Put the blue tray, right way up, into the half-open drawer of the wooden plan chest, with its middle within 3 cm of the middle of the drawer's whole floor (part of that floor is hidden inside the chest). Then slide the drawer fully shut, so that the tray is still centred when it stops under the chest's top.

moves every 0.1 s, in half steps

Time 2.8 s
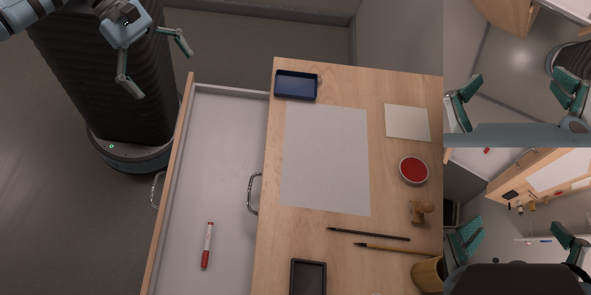C565 R476641358560560448570492571120e393609351 L542694512512597479405505469120e481665527

hold
R500500500502500499500
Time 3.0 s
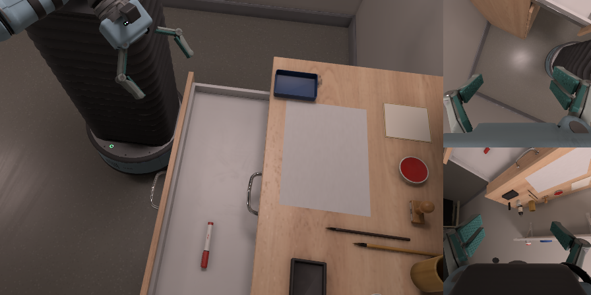C565 R476641358560560448570492571120e393609351 L542694512512597479405505469120e481665527

R507500500504502495500
R518500497511504487500
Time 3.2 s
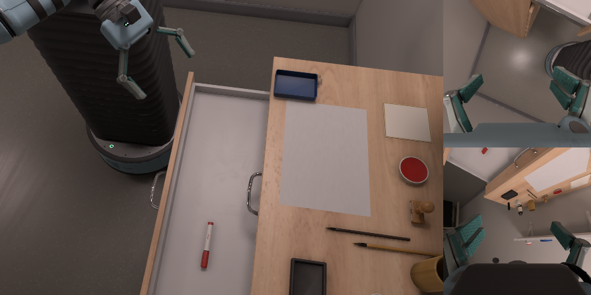C565 R477641357561560448570489570120e393610351 L542694512512597479405505469120e481665527

R528500497520508480500
R539500496527512473500 L500500500
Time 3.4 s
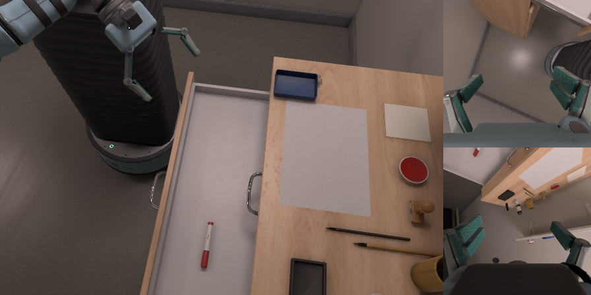C565 R480641357564559452571476566120e395615350 L542694512513597479405505469120e481665527

R547502493535516467500e522560489
R555504494542518462500e532596486
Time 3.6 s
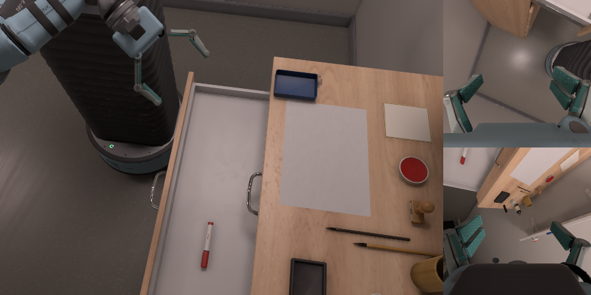C565 R485642356569557456571458557120e397620349 L542694512513597479405506469120e481665527

R564508493550520456500e544604492
R570514491556526454500e548614502
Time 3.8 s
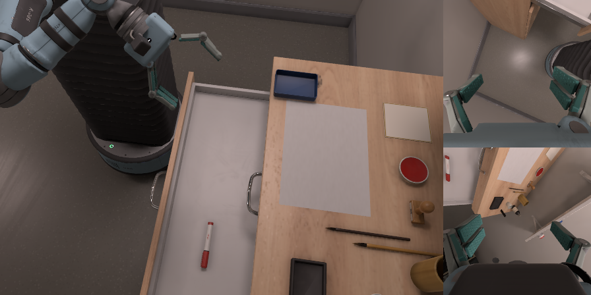C565 R492643355575554461567438541120e401631348 L542694512513597479405506469120e481665527

R572520494563528454500e560616518
R578528498568532455500
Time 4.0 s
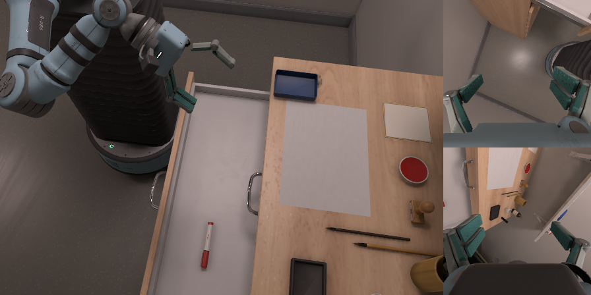C565 R501645354579550466558420516120e407644349 L542694512513597479405506469120e481665527

R581542505572534457500
R582552517574534463500
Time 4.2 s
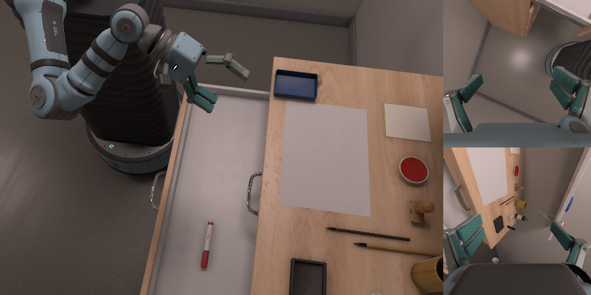C565 R509650355582548469546412486120e416657354 L542694512513597479405506469120e481665527

R585564532580534466500
R584568547577532473500
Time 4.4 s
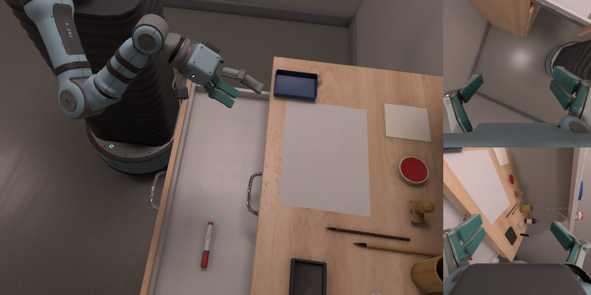C565 R519658358584547473532417455120e425668362 L542694512513597479405506469120e481665527

R583572566576532479500
R580574585575528484500
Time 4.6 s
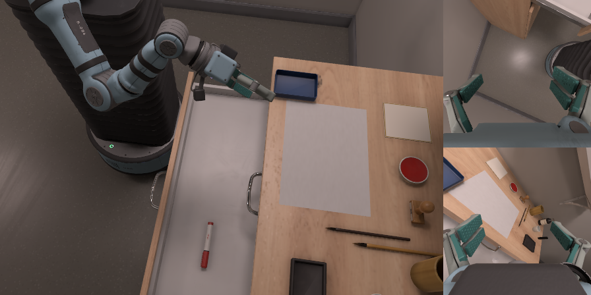C565 R528665365585548477521431431120e434677373 L542694512513597479405506469120e481665527

R574578597571528492500
R568596599570534508500
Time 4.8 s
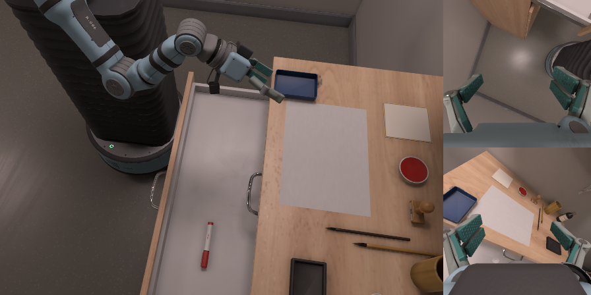C565 R536675376583553482511452413120e441683386 L542694512513597479405506469120e481665527

R553612595565536527500
R536616603556534539500
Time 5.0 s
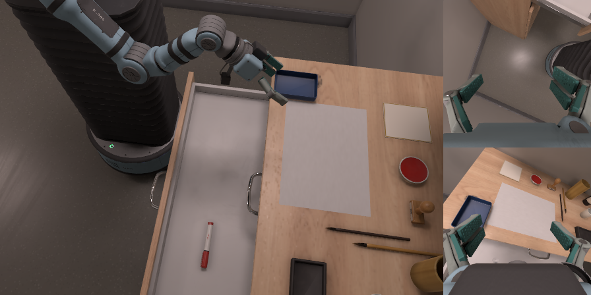C565 R542687386574566485503474403120e448683399 L542694512513597479405506469120e481665527

R520604612547530540500
R507582614536526538500
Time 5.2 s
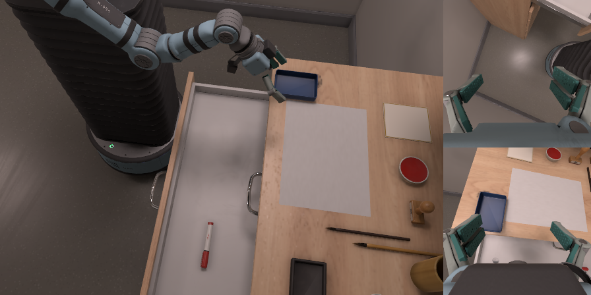C565 R544698398562578489495490401120e454682409 L542694512513597479405506469120e481665527

R495560605525518534500
R492542588516512525500
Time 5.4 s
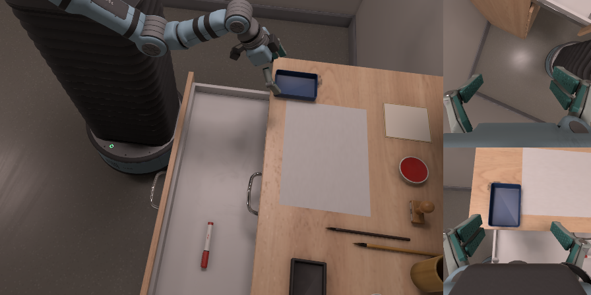C565 R544703409552585492489497401120e458679418 L542694512513597479405506469120e481665527

R492526560510508517500
R493514535507504510500
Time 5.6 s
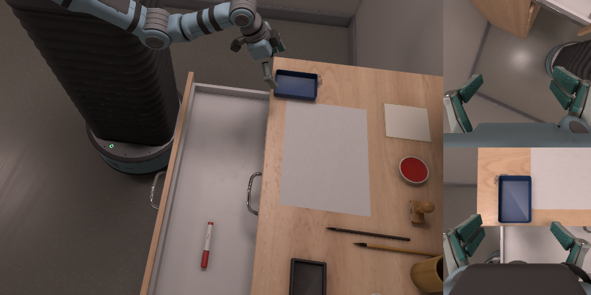C565 R543706414547588493487499401120e459677422 L542694512513597479405505469120e481665527

R497504512
R498500504501500502500
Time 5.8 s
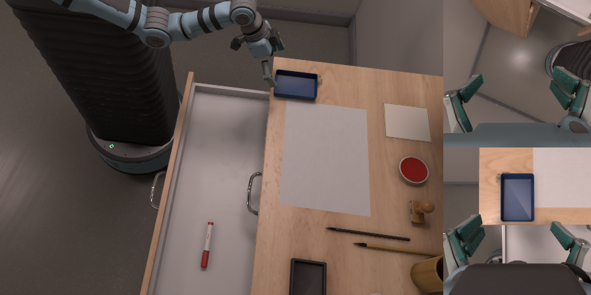C565 R543706415547588493486500401120e460677423 L542694512512597479405505469120e481665527

hold
hold
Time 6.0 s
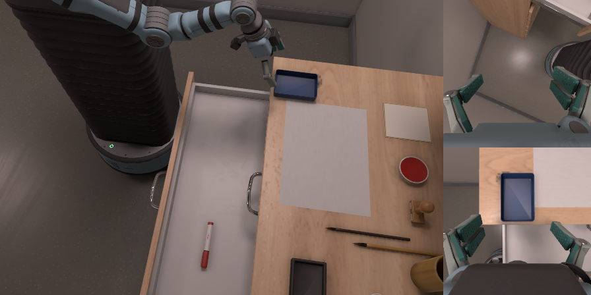C565 R543706415547588493486500401120e460677423 L542694512512597479405505469120e481665527

R506512498
R512524496
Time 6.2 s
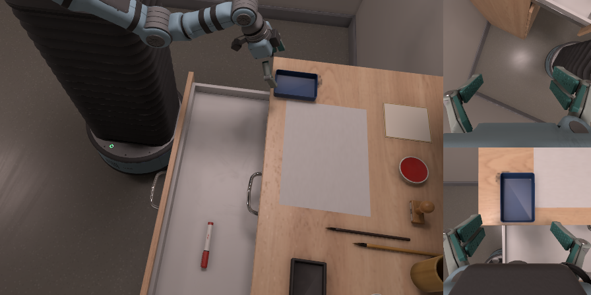C565 R544708415546588493486500401120e460676423 L542694512513597479405505469120e481665527

R521540495
R525550494
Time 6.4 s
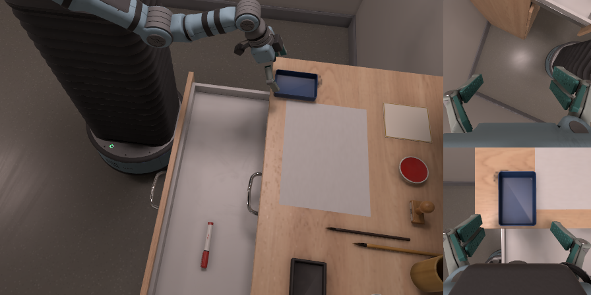C565 R546713415546589493486500401120e461676422 L542694512513597479405506469120e481665527

R525550494502498499500
R522542496
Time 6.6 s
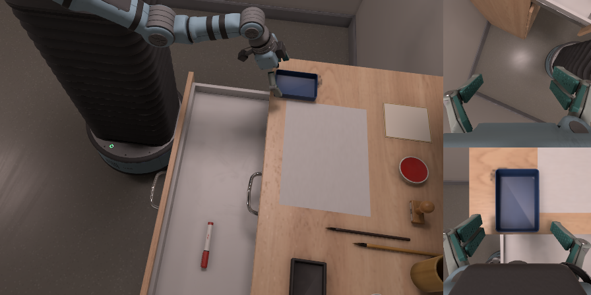C565 R549718414546589494487500401120e462674421 L542694512513597479405506469120e481665527

R519532496
R513524498
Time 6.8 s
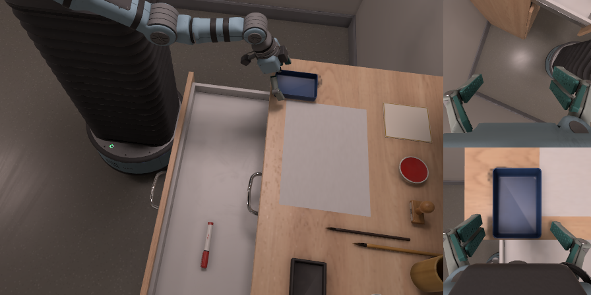C565 R551722414546589494487500401120e464671420 L542694512513597479405506469120e481665527

R507512500
hold
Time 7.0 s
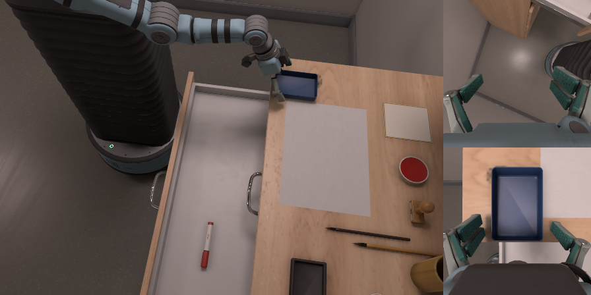C565 R551723414546589494487500401120e465670420 L542694512512597479405505469120e481665527

hold
hold
R500500500500500500460
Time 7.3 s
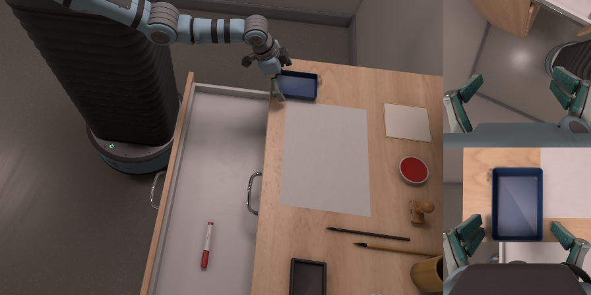C565 R551722414546588494487500401120e465670420 L542694512512597479405505469120e481665527

R500500500500500500460
R500500500500500500460
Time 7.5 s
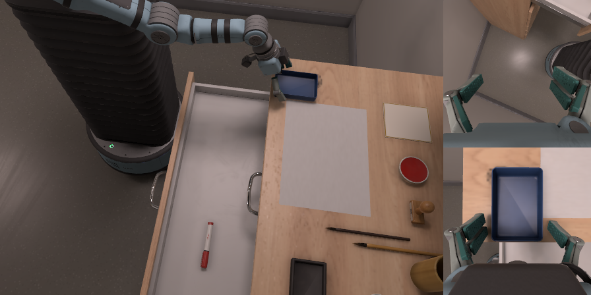C565 R551723414546588494487500401105e465670420 L542694512512597479405505469120e481665527

R500500500500500500460
R500498500500500500460
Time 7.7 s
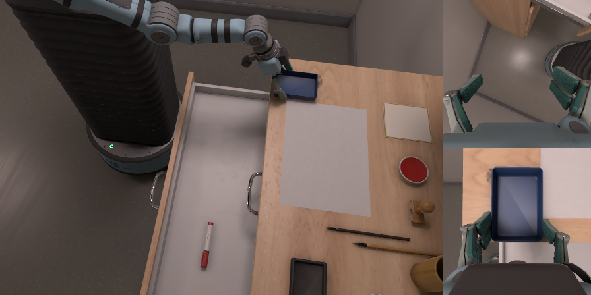C565 R551723414546588494487500401089e465670420 L542694512512597479405505469120e481665527

R500498500500500500490
R497496500500500500490
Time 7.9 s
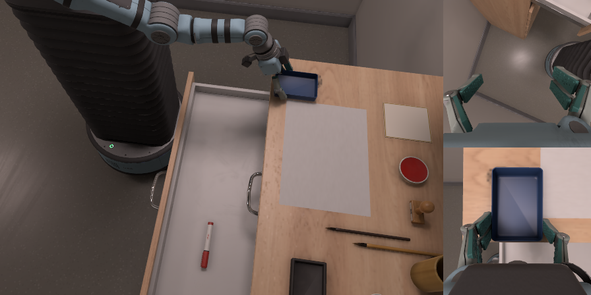C565 R551722414546588494487500401089e465670420 L542694512512597479405505469120e481665527

R494486499500500500490
R489472498
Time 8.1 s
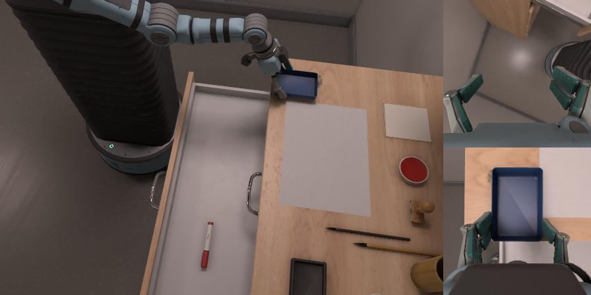C565 R551720414546588494487501401089e464671420 L542694512512597479405505469120e481665527

R476456491498500501500
R459448478
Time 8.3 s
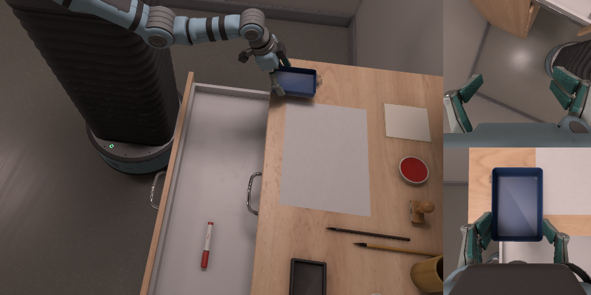C565 R547715412547588494487500401089e462674420 L542694512512597479405505469120e481665527

R440464455
R426488433
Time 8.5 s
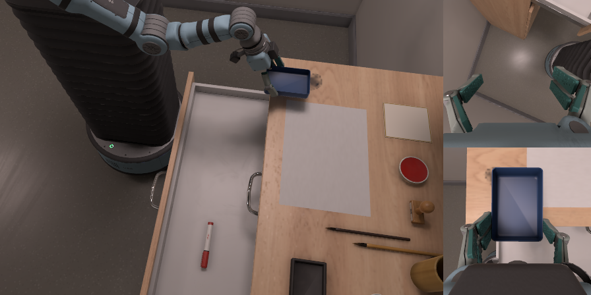C565 R541711407547588494487500401089e458679418 L542694512512597478405505469120e481665527

R418502422
R417508417500502503500
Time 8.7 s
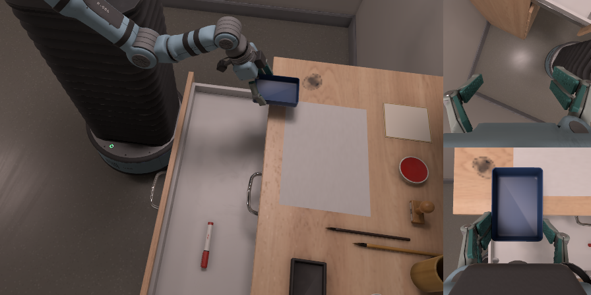C565 R531712399547588494487500401089e452685412 L542694512512597478405505469120e481665527

R418508419
R418506419
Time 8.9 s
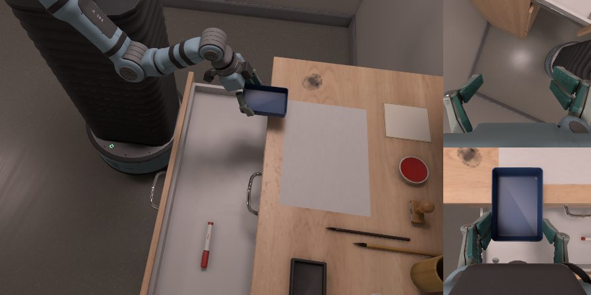C565 R523712390547588494487500401089e444688404 L542694512512597478405505469120e481665527

R415506418
R418506419
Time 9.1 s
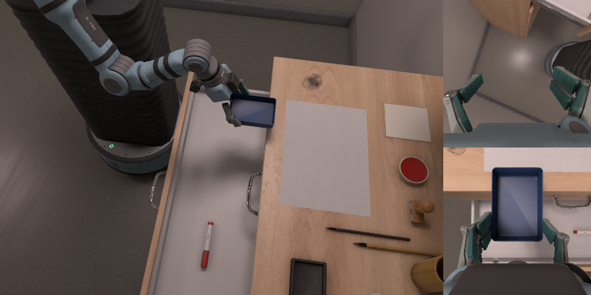C565 R514713382547588494487500401089e436690394 L542694512512597478405505469120e481665527

R418506419
R418506419
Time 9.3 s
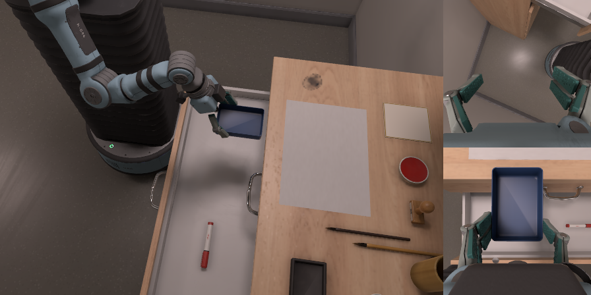C565 R505713374547588493487500401089e426689383 L542694512512597478405505469120e481665527

R423512415
R432522411
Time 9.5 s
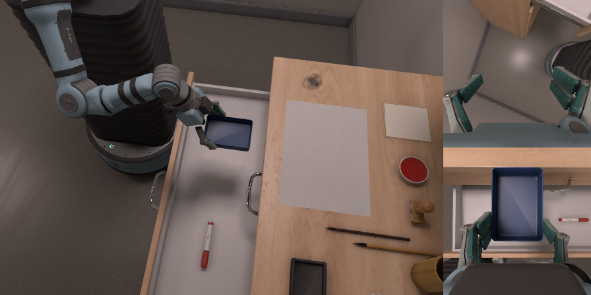C565 R497715365547588494487500401089e415683372 L542694512512597478405505469120e481665527

R451536407
R470546405
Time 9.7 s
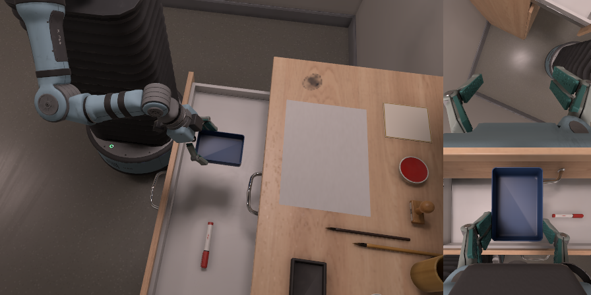C565 R493719355546588495487501401089e407677364 L542693512512597479405505469120e481665527

R483550409
R487550415
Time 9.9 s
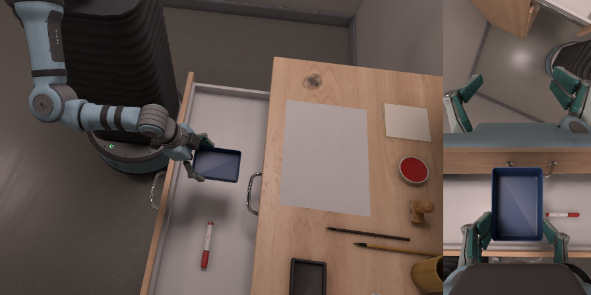C565 R491725345546589495487501401089e406674362 L542694512512597479405505469120e481665527

R491536437
R493522460
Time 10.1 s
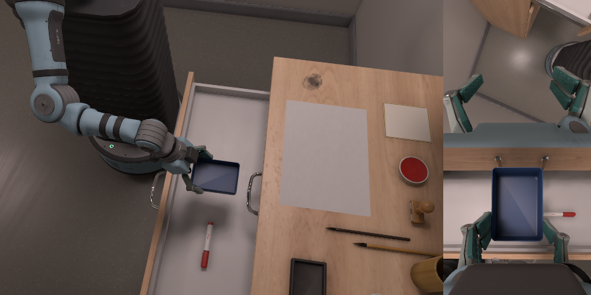C565 R490729339546588495487501401089e406674362 L542694512512597479405505469120e481665527

R494510482
R498502497
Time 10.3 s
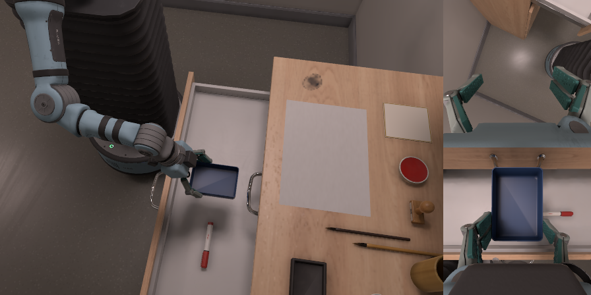C565 R490729338546588494486500401089e407674362 L542694512512597479405505469120e481665527

hold
hold
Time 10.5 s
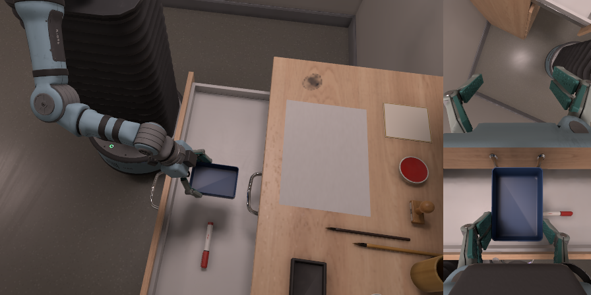C565 R490729338546588493486500401089e407674362 L542694512512597479405505469120e481665527

hold
R500508500e500508500 L500508500e500508500
R500522500e500522500 L498520501e500522500
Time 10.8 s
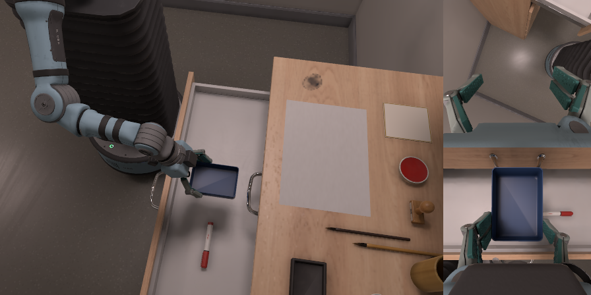C565 R490730338546588494486500401089e407675362 L542694512513597479405506469120e481665527

R500536500e499536498 L498536501e500536500
R501544502e498544501 L500546500e500544500
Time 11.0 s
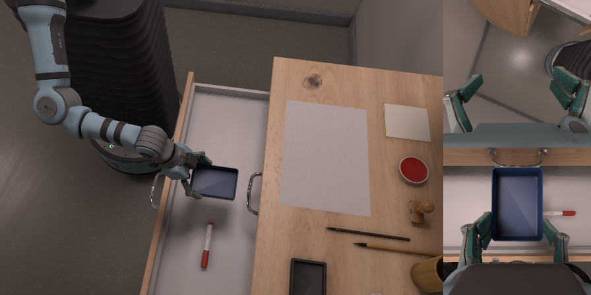C565 R490734338546588494486500401089e407678362 L542698512512597479405505469120e481669527

R501554502e501550504 L500556500e497550500
R500548500e500546503 L500548500e498546501
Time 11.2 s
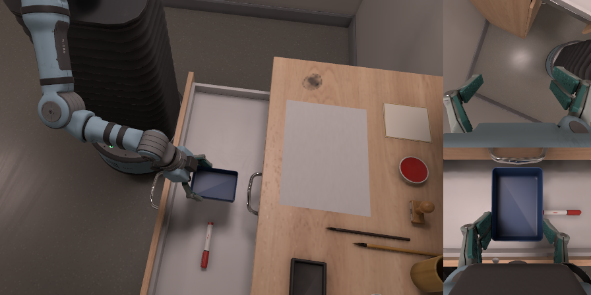C565 R490740338546588494486500401089e407684363 L542704512512597479405505469120e481675527

R499540498499500498500e499540498 L500540500e500542500
R499538498e499540498 L500538500e500540500
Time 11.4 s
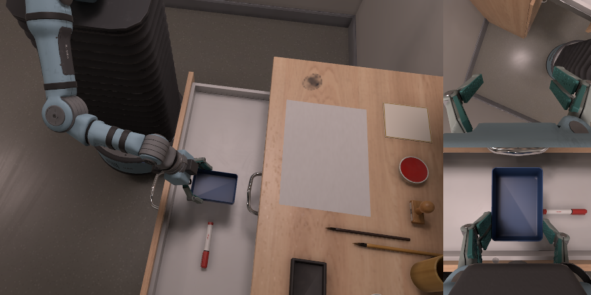C565 R490745338546588493486500401089e407689363 L542709512512597479405505469120e481679527

R500538500e500540500 L500538500e500540500
R501540502e500540500 L500540500e500540500
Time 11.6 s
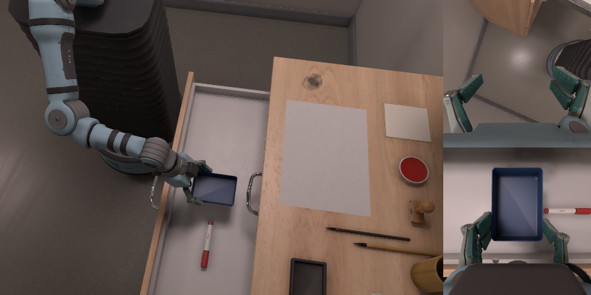C565 R490749338547588493486500401089e407693363 L542713512512597479405505469120e481684527

R500538500e500540500 L500538500e500540500
R500538500e499540498 L500538500e500540500
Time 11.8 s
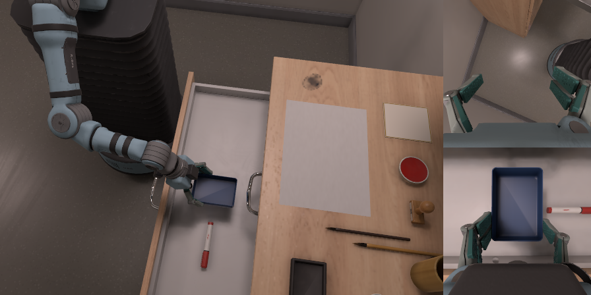C565 R490754338547588493486500401089e407697363 L542718512512597479405505469120e481688527

R500534500e500538497 L500536500e503538500
R500526500e498534494 L498528501e503534500
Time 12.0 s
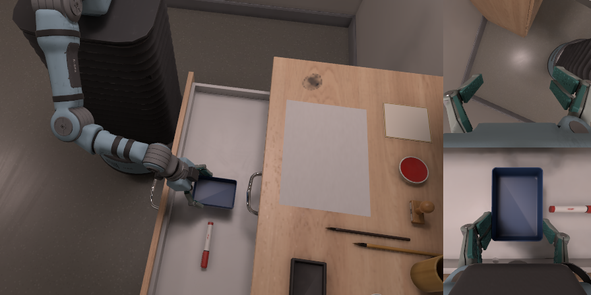C565 R490757338547588493486500401089e407702363 L542722512512597479405505469120e481692527

R500514500e498518494 L498514501
R498504501
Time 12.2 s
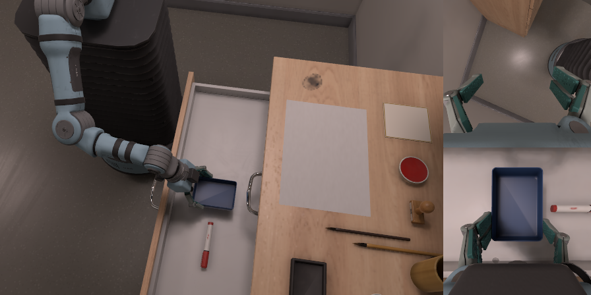C565 R490759338547588493486499401089e406704362 L542723512512597479405505469120e481695527

hold
hold
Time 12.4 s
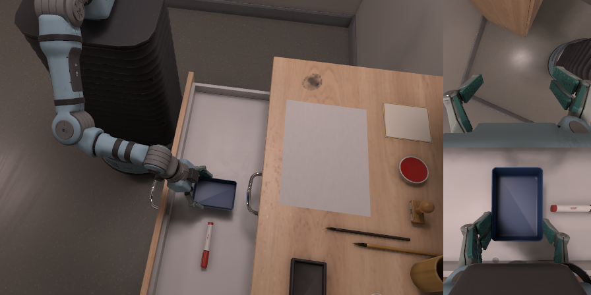C565 R490759338547588493487500401089e406704362 L542723512513597479405506469120e481695527

hold
R509502498
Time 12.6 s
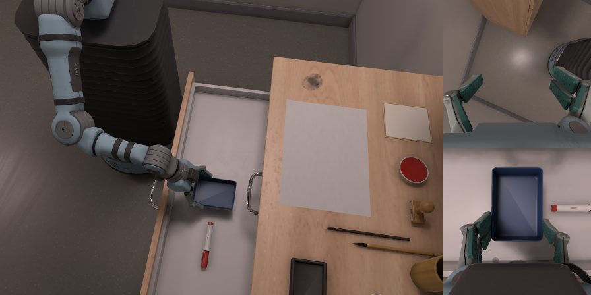C565 R490759338547588493487500401089e406704362 L542723512512597479405505469120e481695527

R522504496
R541508495500500500500
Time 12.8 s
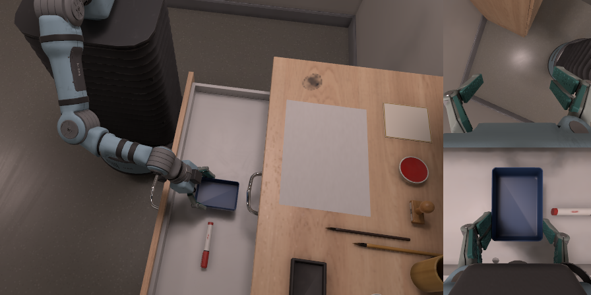C565 R493760337547588494487500401089e409705363 L542723512513597479405506469120e481695527

R557512493500500500500
R567514490
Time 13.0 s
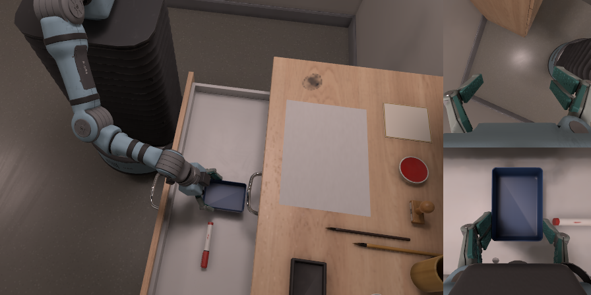C565 R499761336546588495487502401089e417707366 L542723512513597479405506469120e481695527

R570514491
R563516491
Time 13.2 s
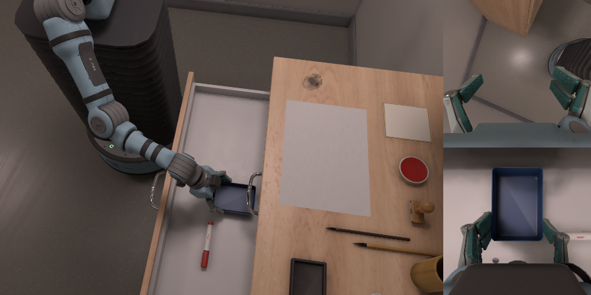C565 R507763335546588496488502401089e428707370 L542723512513597479405506469120e481695527

R554518493
R535518497
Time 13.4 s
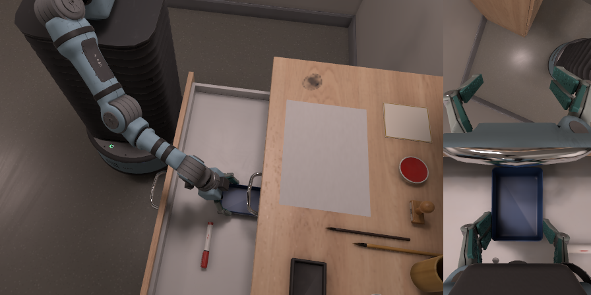C565 R512766335547588495487501401089e436704373 L542723512513597479405506469120e481695527

R519516499497500500500
hold
